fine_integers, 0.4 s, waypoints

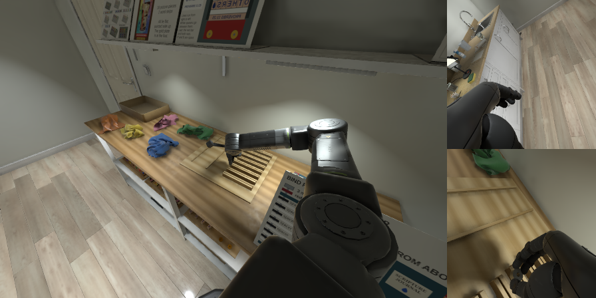R 447 -482 74, 0 0 -100, 63 -78 0, 13, tips 15 33 124, 24 61 125, 6 61 126, -10 43 56, -22 41 51. L 276 381 343, 0 0 -100, -87 -50 0, 96, tips 15 12 123, 21 -106 124, 4 -106 125, -13 -107 122, -28 -104 102. Base. Head -43 39. Camera 54 -59 619, 57 -53 -62, -68 -73 0
44704,-48241,7450,-29609,-10491,31,1274,1499,3279,12445,2363,6053,12499,643,6052,12553,-999,4287,5607,-2205,4144,5098,27621,38113,34305,-27202,15688,-9,9600,1507,1202,12308,2108,-10566,12424,399,-10619,12530,-1252,-10690,12154,-2813,-10437,10222,0,0,0,-7532,6726

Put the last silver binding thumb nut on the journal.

42478,-48776,8336,-27635,-14882,-70,0,1502,4243,12160,2263,5553,12399,561,5454,12259,-1025,4266,5606,-2177,4143,5095,27586,38095,34321,-27189,15681,-26,9600,1507,1201,12308,2108,-10565,12424,399,-10619,12530,-1252,-10690,12154,-2813,-10437,10222,-11,0,0,-7506,6718
